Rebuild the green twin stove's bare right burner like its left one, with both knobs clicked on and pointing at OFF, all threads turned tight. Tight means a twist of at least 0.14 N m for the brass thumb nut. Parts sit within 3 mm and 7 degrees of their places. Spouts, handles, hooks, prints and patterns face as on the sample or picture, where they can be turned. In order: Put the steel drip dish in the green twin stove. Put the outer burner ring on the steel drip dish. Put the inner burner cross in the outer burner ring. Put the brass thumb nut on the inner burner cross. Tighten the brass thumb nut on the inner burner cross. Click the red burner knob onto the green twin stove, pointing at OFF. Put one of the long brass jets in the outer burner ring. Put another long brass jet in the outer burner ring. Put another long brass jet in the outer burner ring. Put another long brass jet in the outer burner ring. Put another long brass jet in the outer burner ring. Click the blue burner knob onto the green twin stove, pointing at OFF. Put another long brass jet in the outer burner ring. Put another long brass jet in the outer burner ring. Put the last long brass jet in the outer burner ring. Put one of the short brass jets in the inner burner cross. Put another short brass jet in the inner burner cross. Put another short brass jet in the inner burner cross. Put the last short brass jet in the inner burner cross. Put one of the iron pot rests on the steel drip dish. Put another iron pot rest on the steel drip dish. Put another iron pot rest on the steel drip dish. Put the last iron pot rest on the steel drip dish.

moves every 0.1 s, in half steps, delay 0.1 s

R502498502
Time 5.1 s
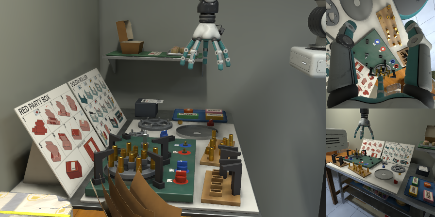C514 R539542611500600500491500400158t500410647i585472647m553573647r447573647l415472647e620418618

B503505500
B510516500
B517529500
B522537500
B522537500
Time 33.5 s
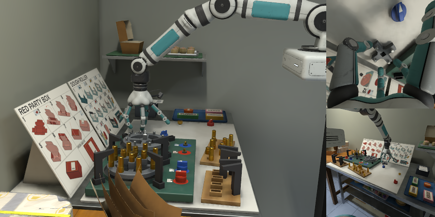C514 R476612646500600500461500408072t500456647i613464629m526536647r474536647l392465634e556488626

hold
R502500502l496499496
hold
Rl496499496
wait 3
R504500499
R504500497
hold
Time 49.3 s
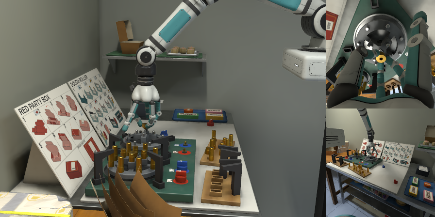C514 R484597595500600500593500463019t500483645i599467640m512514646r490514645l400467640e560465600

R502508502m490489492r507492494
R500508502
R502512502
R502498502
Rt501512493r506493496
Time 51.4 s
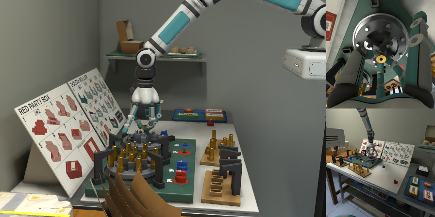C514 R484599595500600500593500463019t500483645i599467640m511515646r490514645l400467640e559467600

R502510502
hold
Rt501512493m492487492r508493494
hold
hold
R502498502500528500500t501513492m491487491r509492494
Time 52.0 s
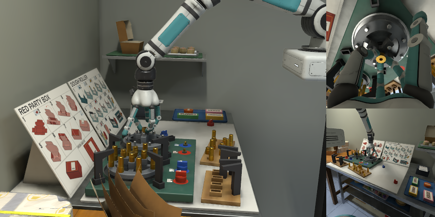C514 R484601595500600500593500463019t500483645i599467640m511515646r490514645l400467640e559468600

R502498502500558500500t501514492m491486491
R503498504500584500500t501514492r509491494
R503498504500598502500t501514492
R504498501500606502500
R504498501500606500500
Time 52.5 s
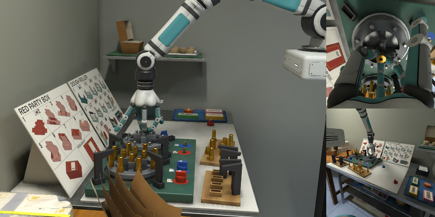C514 R484601595499600500550500414019t500483645i599467640m511514645r490514645l400467640e559468600

R504498501500606498500
R504498501500608500500
R504498501500608500500
R504498501500606500500
R504498501500606500500
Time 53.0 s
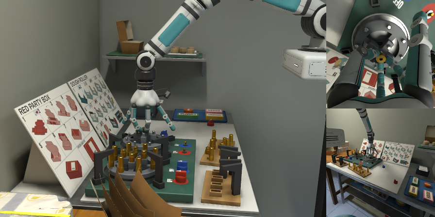C514 R484601595500600500455500411019t500483645i599467640m511514645r490514645l400467640e559468600

R504498499500606500500
R504498499500608500500
R504498499500608500500
R502498500500606500500
R502498500498606500500
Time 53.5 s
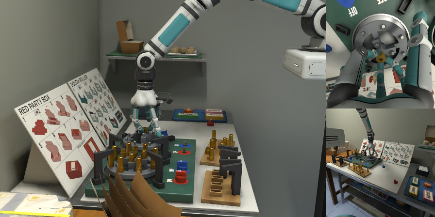C514 R484601595500600501401500488019t500483645i599467640m511514645r490514645l400467640e559468600

R502498500498606500500
R502498498500606500500
R502498498500608500500
R500498498500608502500
R500498500500606502500
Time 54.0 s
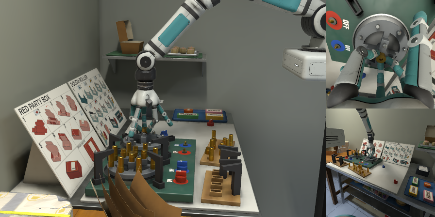C514 R484601595501600500436500577019t500483645i599467640m511514645r490514645l400467640e559468600

R500498500500606500500t501514492m489487491
R500498500500608500500t501514492
R500498500500608502500t501514492r508492494
R500498500500606502500t501514492m490487491
R500498500498606500500t501514492
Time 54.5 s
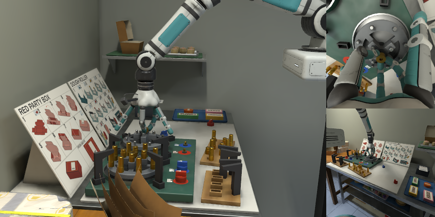C514 R484601595500600500529500596019t500483645i599467640m511515645r490514645l400467640e559468600

R500498502498606500500t501514492
R500496502500604502500t501514492
R500496502500588502500t501514492
R500498502500566500500t501514492
R500498502500536500500t501514492
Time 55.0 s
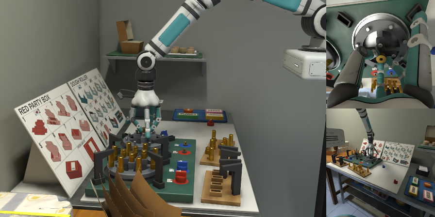C514 R484601595500600500593500538019t500483645i599467640m511515645r490514645l400467640e559468600

R500496502500512500500t501514492
Rt501514492
Rt501514492
Rt501511494m492490493r506493496
Rt500504498m497496498r502498499
R501494504t500499500m501500500r500501500
hold
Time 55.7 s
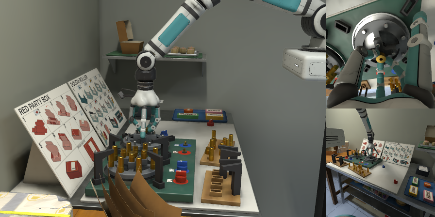C514 R484601595500600500596500528020t500482645i599467640m511515646r489515646l400467640e559468600

R503492504500494500500m501500499r500500499
R503492504500468500500t500499499m500501499r500500499
R503492504500436500500
R503492504500412500500m500501500
R502492502500398500500
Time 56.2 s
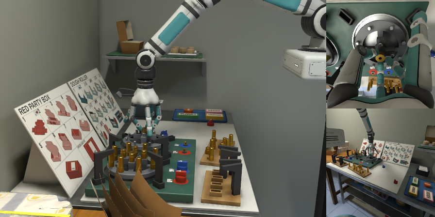C514 R484599595500600500582500557024t500480645i599467640m512516645r488516646l400467640e559467600

R502494502500394500500
R502496502498392500500t500501500
R502498502498392500500t500500501i503499498r500501500l497499498
R502498502500392500500
R502498502500392500500
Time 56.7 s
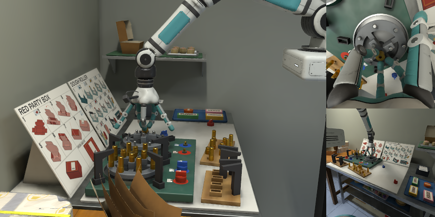C514 R484599595500600500498500600024t500480645i601467639m512517645r488516646l399467639e559467600

R502498502500392500500
R502498502500392500500
R502498502500392500500
R502498502500392500500
R502498502500392500500t500499500i504499497m501501501l496499497
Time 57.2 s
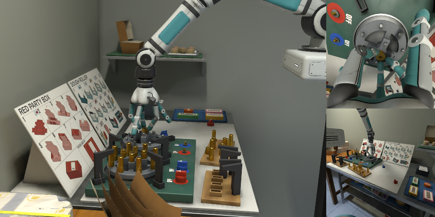C514 R484599595500600500415500552025t500480646i602467638m512517645r488517646l397466638e559467600

R502498502500392500500i505499496r499501501l495498496
R502498502500390500500i505499496l495498496
R502498502500390500500t500499501i504499496l495499496
R500496502500392500500l496499496
R500496502500392500500i504499497l496499496
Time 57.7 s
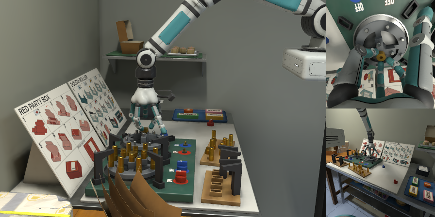C514 R484599595500600501411500455027t500479646i605466636m513517646r487518646l392465633e559467600

R502498502500394500500t500499500i505498496l496499496
R502498502500396500500l498499498
R502498502500396500500l495498496
R502498502500396500500i504499496l498499498
R502498502500396500500r499501500l496499496
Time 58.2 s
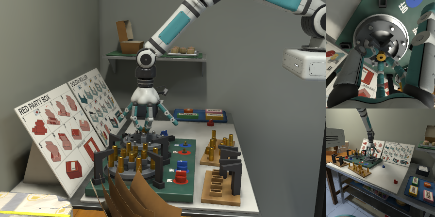C514 R484599595500600500487500401028t500477647i609464632m513517646r487518646l390464632e559467600

R502498502500396500500i503499497
R502498502500396500500
R502498502500396500500
R502498502500398500500
R502498502500402500500
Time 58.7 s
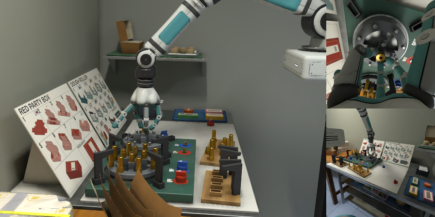C514 R484599595500600500574500433029t500477647i613463629m513517646r487518646l388464629e559467600

R502500502500416500500
R502504502500436500500t500503500m499499500r501498500
R502508502498466500500t500506500m497496500r503495500
R502508502t500505500m495493500r505493500
R502504502500500500500t500505500m497497500r503496500
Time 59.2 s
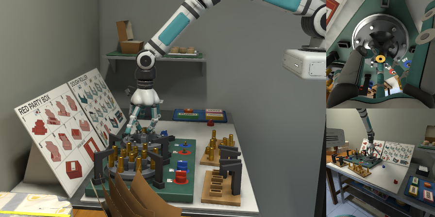C514 R484600595500600500599500484023t500481647i613463629m512516646r488516647l388464629e559468600

Rt500502499m499499499r502498499
Rt500509495i497501503m496495496r505493495l503501503
Rt500515490i494502505m492489492r508488491l506502505
R502500502500508500500t500518489i494502505m491487491r510486490
R502498502500536500500t500516490i494502505l506502505
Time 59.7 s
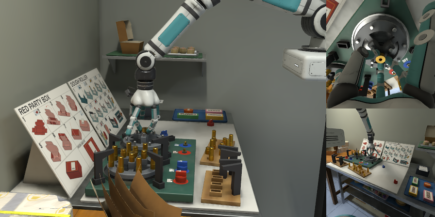C514 R484601595500600500599500483019t500483646i609465633m511514646r489515647l391465633e559468600

R502498502500564500500i494502505r509486491l506502505
R502498502500588502500i494502505l506502504
R502498502500600502500i494502504l506502504
R502498502500604500500i494502504l506502504
R502498502500606500500i494502504m491488492r508486491l507502504
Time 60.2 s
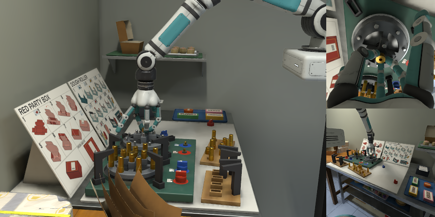C514 R484601595500600500564500423019t500484646i600467639m511514646r490515646l400468639e559468600

R502498502500606500500i494502504l507502504
R502498502500606500500l507502504
R500498502500606500500l506502503
R500496502500606500500
R500496502500606500500
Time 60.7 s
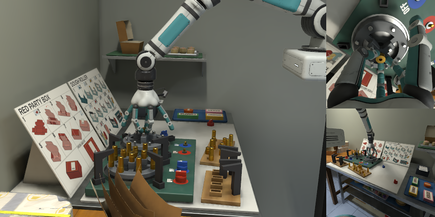C514 R484601595500600500472500404019t500483646i594469644m511514646r490515646l409470644e559468600

R501498504500606502500
R501496504500604502500
R501496504500604500500m489489492
R501498504500606500500
R501496504500606500500
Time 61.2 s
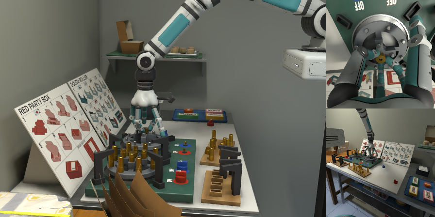C514 R484601595501600500405501470019t500483646i594470644m511514646r490515646l411471645e559468600

R501496504500606500500
R501496504500606502500
R503496504500606502500
R503496504500606500500
R501496504500606500500
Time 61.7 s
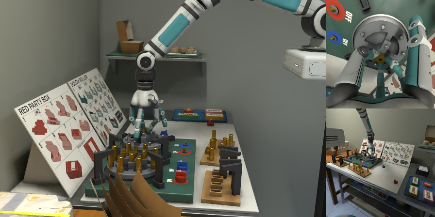C514 R484601595500600500422500562019t500483646i594470644m511514646r490515646l411471645e559468600

R503496504500606500500
R503496504500606500500
R503496504500606500500
R503496504500606500500
R503496504500606502500
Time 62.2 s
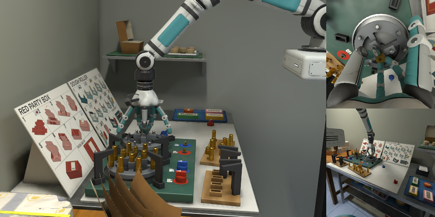C514 R484601595501600500508500600019t500483646i594470644m510514646r489515646l411471645e558469600

R503496504500606500500
R503496504500604500500
R503496504500602500500
R504496501502590500500m492488492r508487492
R502496502500570500500
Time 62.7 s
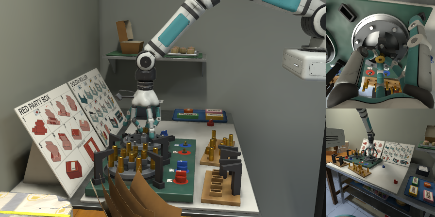C514 R484601595500600499586500551019t500483646i594470644m509514646r488514646l411471645e559468600

R502496502500540500500
hold
R502496502500502500500
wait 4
R502494502
hold
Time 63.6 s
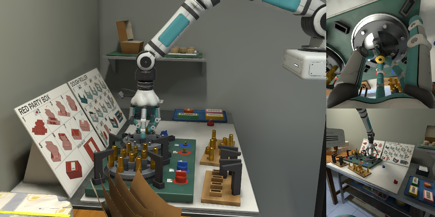C514 R484601595500600500596500528019t500483646i594470644m509514646r488514646l411471645e559468600

hold
Rt500513493m494490494r508490494
R502492502t500505498m498496498r503496498
R502490502t500499500m500501500r499500500
R502490502500494500500
R502488502500468500500t500500499m500501499r499500499
R504492499500438500500t500500499m501500499r500501499
R502494500500414500500t500498499m502501499r499502499
